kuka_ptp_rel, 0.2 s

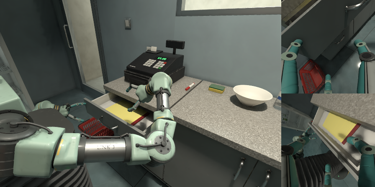R joints 67 40 -48 88 136 -98 163, 547 -123 958, 1 74 -67, 0 -67 -74, 110, tips 0 -63 146, 55 32 147, -55 31 147. L joints -16 18 23 125 -144 76 -145, 414 299 738, 77 -38 -51, -43 -90 3, 142, tips 0 82 147, 70 -40 147, -71 -41 147. Torso joints 283. Camera 68 -603 1372, 65 58 -48, 66 -75 -3

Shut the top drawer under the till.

R: PTP_REL {A1 0.00, A2 0.02, A3 0.00, A4 0.08, A5 0.00, A6 0.02, A7 0.04}
R: GRIP(110.4)
L: PTP_REL {A1 7.36, A2 1.03, A3 -3.92, A4 -6.54, A5 -1.86, A6 -0.81, A7 1.00}
L: SET_index({index_x 0.8, index_y -0.9, index_z -0.5})
